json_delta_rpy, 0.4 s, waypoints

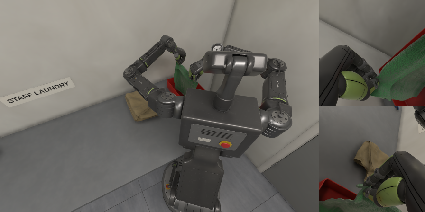R 394 118 296, 12 10 -99, -61 79 1, 0, tips 15 39 125, 22 51 126, 4 51 126, -13 47 122, -27 48 109. L 551 246 297, 13 10 -99, -61 80 0, 0, tips 18 -46 122, 17 -60 127, 3 -51 124, -13 -48 122, -27 -50 109. Base. Camera -408 115 973, 61 19 -77, 25 -97 -4

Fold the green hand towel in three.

{"right": {"position": {"x": -14.7, "y": 16.8, "z": -20.0}, "rotation": {"roll": 0.2, "pitch": 0.0, "yaw": -0.4}, "thumb": {"thumb_x": 4.3, "thumb_y": 34.6, "thumb_z": -17.4}, "index": {"index_x": -3.4, "index_y": -21.4, "index_z": -9.8}, "middle": {"middle_x": 0.9, "middle_y": -9.4, "middle_z": -4.7}, "ring": {"ring_x": 0.0, "ring_y": -0.1, "ring_z": 0.0}}, "left": {"position": {"x": -14.7, "y": 16.8, "z": -20.0}, "rotation": {"roll": 0.1, "pitch": 0.1, "yaw": -0.5}, "thumb": {"thumb_x": 1.7, "thumb_y": -24.0, "thumb_z": -12.9}, "index": {"index_x": 2.9, "index_y": 23.3, "index_z": -9.1}, "middle": {"middle_x": 0.8, "middle_y": 6.2, "middle_z": -3.8}, "ring": {"ring_x": 0.0, "ring_y": -0.9, "ring_z": 0.0}, "little": {"little_x": -0.8, "little_y": -1.4, "little_z": 0.0}}, "base": {"forward": 0.4, "left": -0.2, "turn_left": 0.0}}
